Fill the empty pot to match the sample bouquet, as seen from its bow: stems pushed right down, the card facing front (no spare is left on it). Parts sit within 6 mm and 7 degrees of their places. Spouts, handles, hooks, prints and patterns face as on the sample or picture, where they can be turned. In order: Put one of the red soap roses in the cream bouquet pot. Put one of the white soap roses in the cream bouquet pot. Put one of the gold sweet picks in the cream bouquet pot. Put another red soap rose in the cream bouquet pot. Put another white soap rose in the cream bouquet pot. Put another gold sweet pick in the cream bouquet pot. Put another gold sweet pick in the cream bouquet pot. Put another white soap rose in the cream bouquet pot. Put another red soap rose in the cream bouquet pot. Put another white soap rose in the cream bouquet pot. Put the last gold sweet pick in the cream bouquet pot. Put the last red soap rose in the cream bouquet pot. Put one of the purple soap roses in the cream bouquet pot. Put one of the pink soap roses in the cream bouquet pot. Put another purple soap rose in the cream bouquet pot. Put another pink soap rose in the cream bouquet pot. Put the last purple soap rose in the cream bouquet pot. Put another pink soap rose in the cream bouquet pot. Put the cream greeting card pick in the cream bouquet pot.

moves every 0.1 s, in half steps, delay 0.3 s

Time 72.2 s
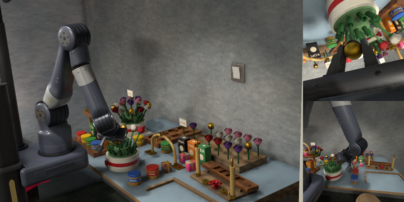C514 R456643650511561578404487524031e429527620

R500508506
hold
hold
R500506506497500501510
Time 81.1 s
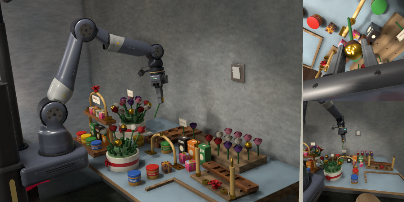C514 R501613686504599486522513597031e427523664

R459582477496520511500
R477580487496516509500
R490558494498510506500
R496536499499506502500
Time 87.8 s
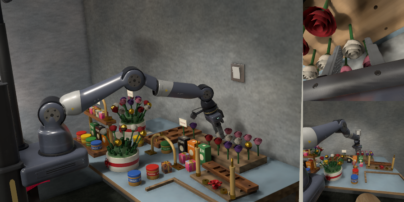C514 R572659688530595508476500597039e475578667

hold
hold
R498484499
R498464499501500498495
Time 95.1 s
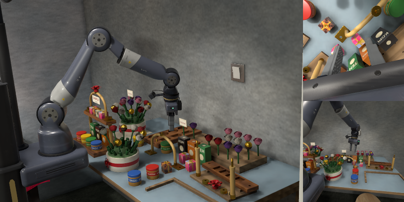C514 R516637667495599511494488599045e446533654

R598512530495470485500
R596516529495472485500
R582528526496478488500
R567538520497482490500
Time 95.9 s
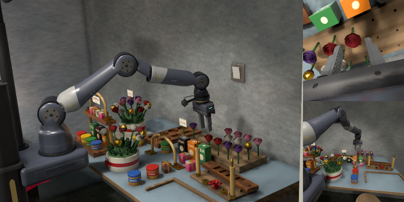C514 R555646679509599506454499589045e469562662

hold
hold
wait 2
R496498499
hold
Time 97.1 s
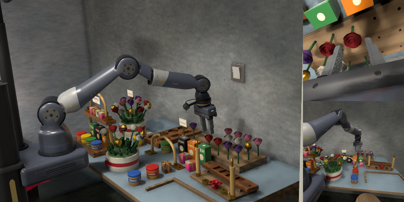C514 R556649679510599506452500588045e471565663

R499526502
R500512500
R500504500
hold
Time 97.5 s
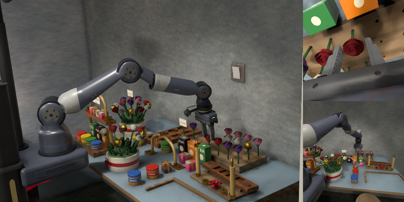C514 R557658679510599509452497588045e473570662

hold
R498498499500500500479
hold
R498500499
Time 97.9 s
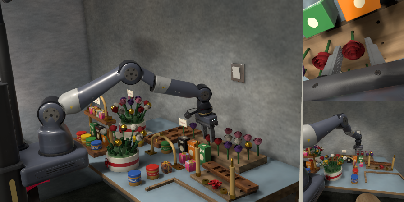C514 R557659679510599509452497588045e473570662

hold
hold
hold
hold
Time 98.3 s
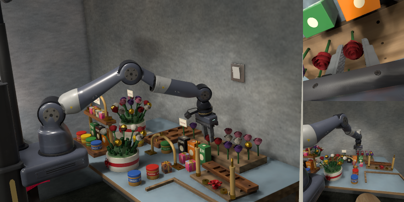C514 R557659679510599509452497588030e473571662

R498484499500500500494
R498464499
R496434499502502501500
R494412498503502503500
R487398495505506504500
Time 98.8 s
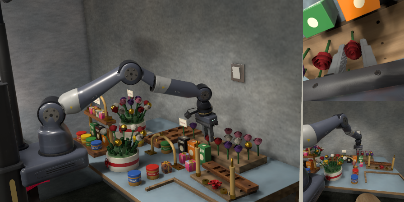C514 R557658679510599509452497588028e473570662

R476398490506508507500
R461402485508508507500
R446410479508510507500
R433422473509512510500
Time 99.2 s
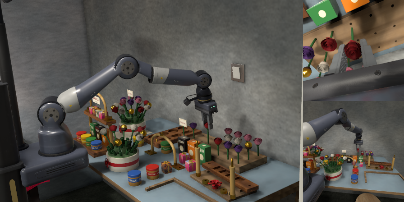C514 R556641679508599510454494589028e470562661

R423432472509512510500
R414442468509512510500
R409452464509512510500
R405460462511514511500
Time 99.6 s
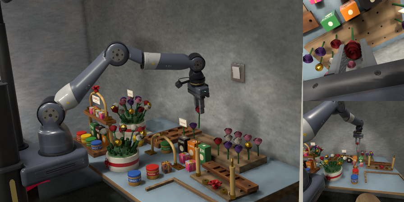C514 R543620674503598517463485592028e457543655

R403468462511514511500
R401476461510514513500
R400480460510514513500
R400488458511514511500
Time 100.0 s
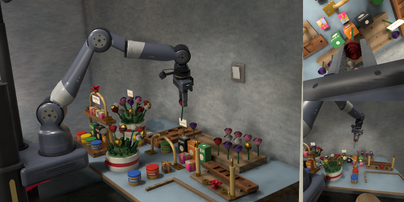C514 R523610666498597524474476593028e441529650

R400494458511512511500
R400506460510512513500
R401518461508512512500
R407536463509512510500
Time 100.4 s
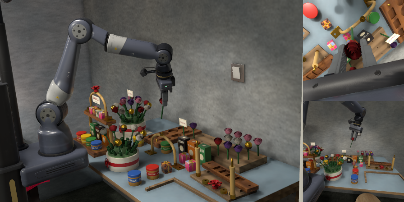C514 R504606659494595532484468593028e429522646

R416552467509512510500
R435570474507510509500
R450582480508510507500
R467588487506508507500
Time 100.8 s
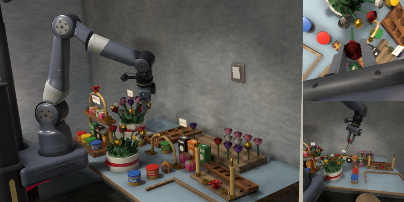C514 R480612650490591541497459591028e415517642

R483580493504506506500
R493558497
R496534499501502503500
R497514501
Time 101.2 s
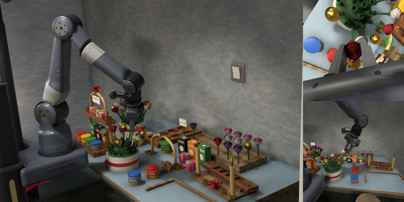C514 R471628646488588546505454589028e420519639

R500504500
hold
hold
hold
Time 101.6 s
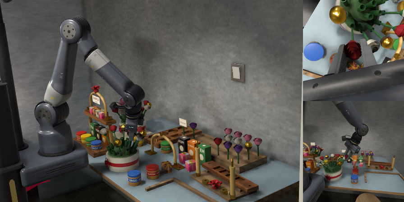C514 R470637646487587548508453588028e426522636

hold
R499500502
hold
hold
R500500500
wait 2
R499502504
R496508509
R496512511
R496516511
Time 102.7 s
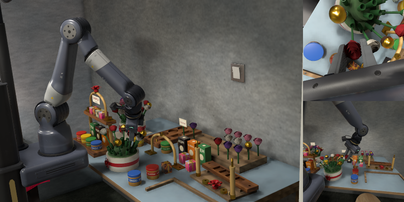C514 R470637647487587548508453588028e427522636

R494518510
R494520510
R493524512
R490526513498500499500
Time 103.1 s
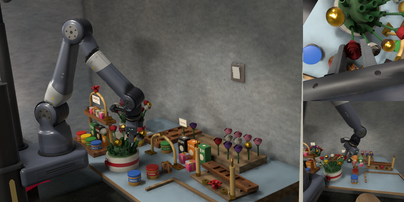C514 R469640649487587548508453588028e428522637

R490522513
R494516510
R496512505500500500500
R496510505
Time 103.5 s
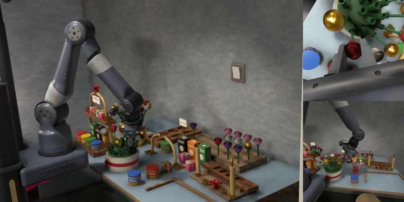C514 R468645651488587547508453588028e431524637

hold
hold
R495508507499500502512
R496506505
hold
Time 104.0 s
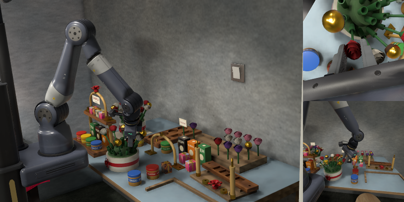C514 R468645651488587548508453588028e431524637

R498498499
R499496497
R501494496
R503484493
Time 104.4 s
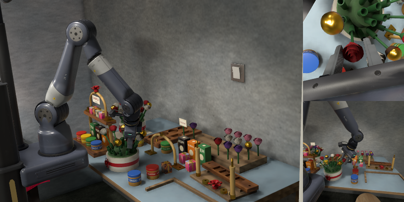C514 R468646652487587547509453588040e431524637

R506470485
R520452478497500497500
R541444478496502494505
R570464498492506493500
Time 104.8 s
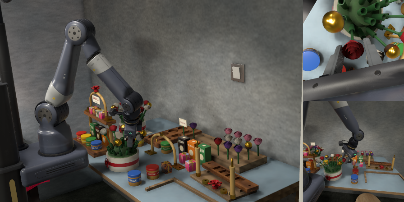C514 R468643651487587547509453588040e430523637

R593492520488508491500
R605506533485508488500
R603508532484508485500
R605510533485510483500
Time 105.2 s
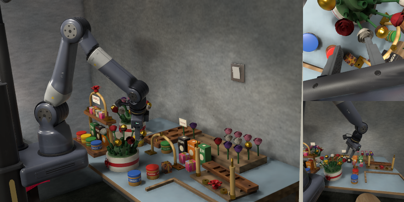C514 R480635648493590543509457590045e427521638

R605510533483510483500
R605508533481510482500
R603508532483512483500
R605508533481512482500
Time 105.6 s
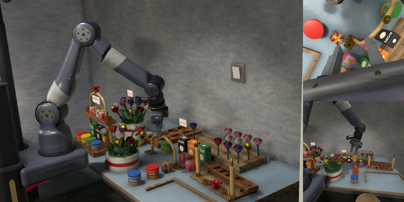C514 R503637655505595532511467594045e436526643

R605510533481510482500
R603508532481510482500
R603508532481512482500
R603508532483510483500
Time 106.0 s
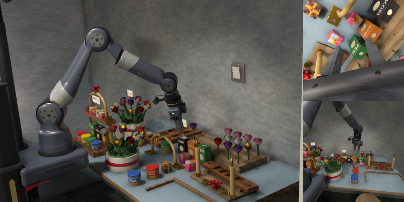C514 R529639663520597516516481597045e448534652

R604508531483510483500
R602510530485510483500
R599514528486508486500
R588524522488506487500
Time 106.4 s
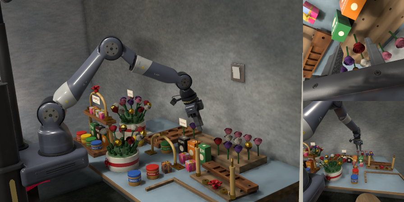C514 R553641670532595500523492597045e459546659

R574532514489506489500
R550530505492504493500
R524524499
R507512498499500497500
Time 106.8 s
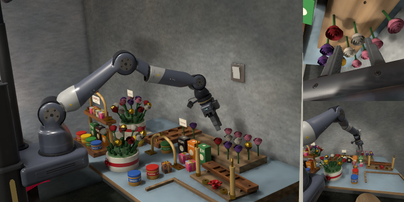C514 R570645675540591491527498596045e468560665

R501502498499500497500
hold
hold
R498500499
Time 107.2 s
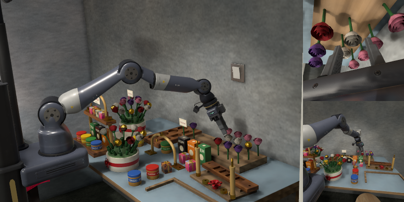C514 R576649675542590488528500596045e472570667

hold
R501508496502500501500
R509524493503500503500
R514536493503500503500
R516538493
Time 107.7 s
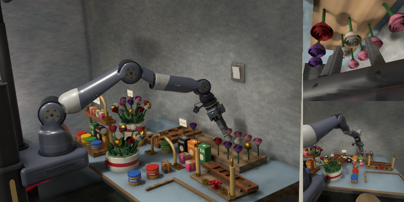C514 R576649675542590487528500596045e472570667

R511530494
R508520497
R503508497
hold
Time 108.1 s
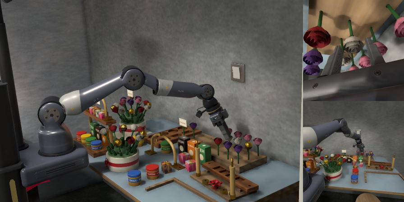C514 R579656674541591489528499596045e475579666

hold
hold
R499498502502500501479
hold
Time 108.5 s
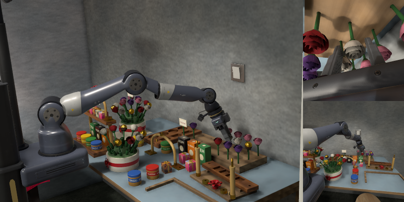C514 R580659674541591489528499596045e476582665

hold
hold
hold
hold
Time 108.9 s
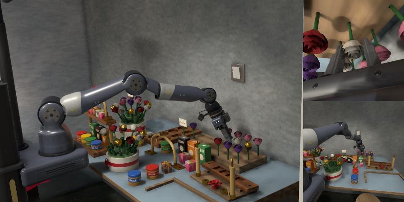C514 R580659674540591490528498596033e477583665

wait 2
R498498499500500500495
R498496499
R498482499
R496462499
R494434498500504500500
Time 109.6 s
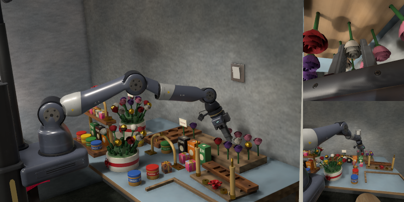C514 R580659674540591490528498596028e477583665

R489412496502510501500
R472404495506520502500
R450408491509528506500
R428422486509530506500
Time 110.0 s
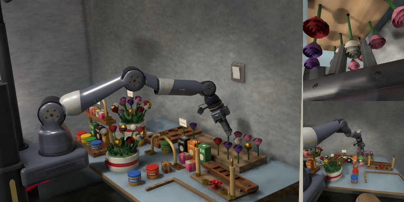C514 R579646673540591489532498595028e474575665

R414436483509534506500
R406452482510536506500
R406466482510536506500
R406474482510536506500
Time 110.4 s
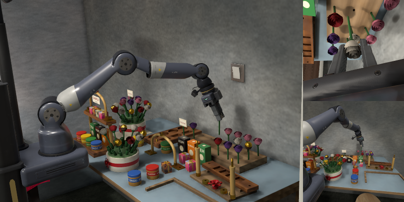C514 R565629671534593486553493585028e464554664

R408480483510534508500
R410484482510536508500
R410486482512536507500
R412486484510536506500
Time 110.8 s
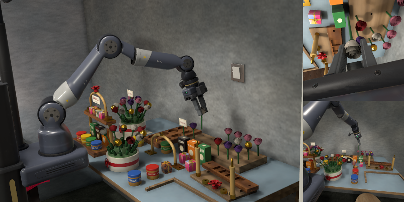C514 R545623667526595485573490567028e451538661

R414488483510536506500
R415488486510536506500
R416486484510536506500
R418486485510534508500
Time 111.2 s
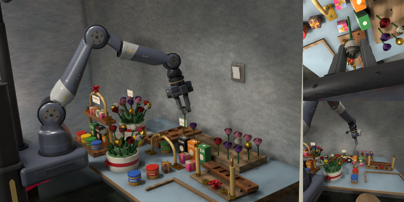C514 R528620664519597487588489547028e442530659

R418488485510534508500
R418488485510536506500
R415486486510536506500
R415486486510534506500
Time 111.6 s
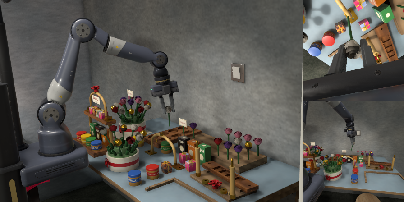C514 R510618661512599490597491521028e430523656

R415486486510536506500
R413488485510536506500
R412490484510536506500
R410494484510536506500
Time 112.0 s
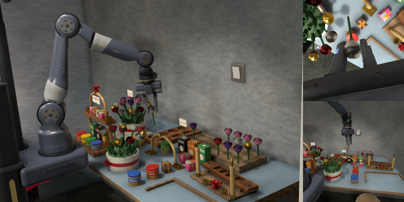C514 R489615658505600497599495489028e413516651

R407500485510536508500
R403508483510534508500
R402520482510534506500
R410538484509534506500
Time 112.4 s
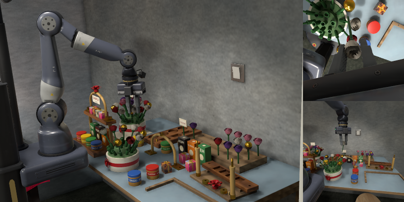C514 R469614655501600504593501462028e396513649

R417558486509534506500
R440572489509528506500
R464574494507522505500
R484556496503516503500
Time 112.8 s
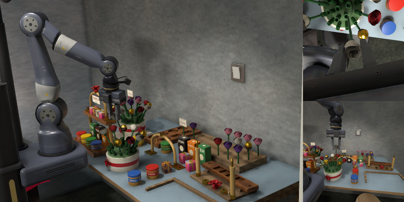C514 R449622652499599511580508440028e383513649

R494536498502510501500
R498516499
R500506500500500500500
hold
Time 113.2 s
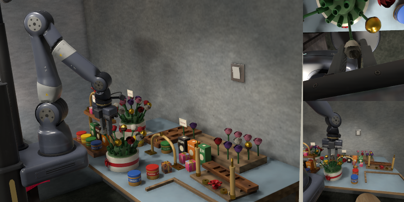C514 R444635651498599515571512431028e390513649

hold
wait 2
R492504493
R482508484
R480512481
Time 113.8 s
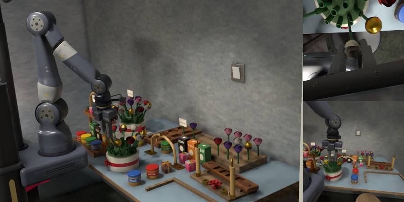C514 R444635651498599515571512431028e391513648

R482516484
R493516495
R502518505
R506520511
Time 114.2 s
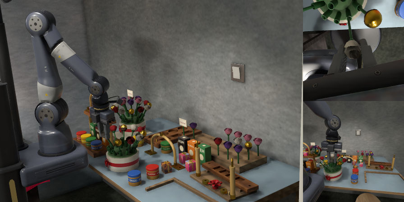C514 R440638648498599515571512431028e391513648

R508522512
R508522512
R508524512
R508522512
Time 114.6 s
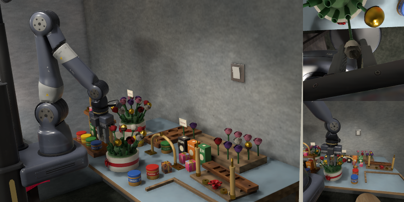C514 R440641649498599515571512431028e396513648

R507518509
R504510506
hold
hold
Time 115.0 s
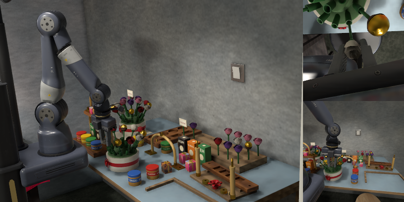C514 R442646651498599515571512431028e404514647

R503504503500500500512
R503502503
R502498501
hold
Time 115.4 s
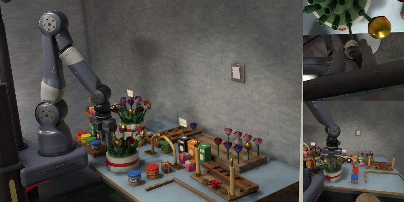C514 R442646651498599515571512431029e404514647

hold
R501494498
R500480496
R502466494
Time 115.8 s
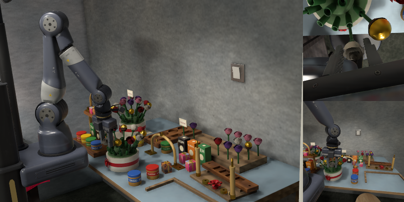C514 R442646652498599515571512431040e404514647

R516446491501502498500
R537434489501504496505
R570454491502506494500
R597482493503508493500
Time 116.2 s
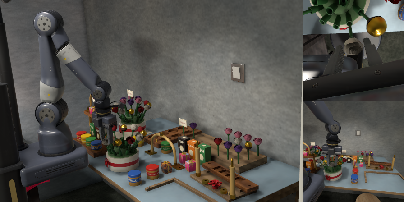C514 R444639650499599515571512430040e395513648

R612498495504510491500
R612502495504512489500
R614502496505512487500
R613500497506512485500
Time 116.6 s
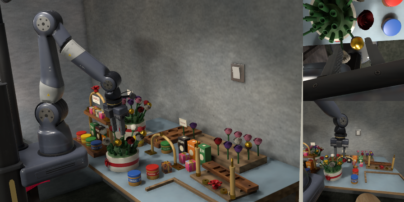C514 R460632649504599517568510427045e398513647

R613500497504512484500
R614500496504514484500
R612500495506514485500
R612500495505514483500
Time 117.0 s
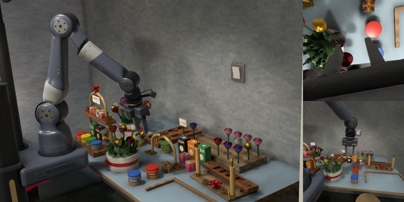C514 R485633648515597520562507422045e415517645

R611500497505514483500
R611500497505516483500
R614500496507516483500
R612500495506514485500
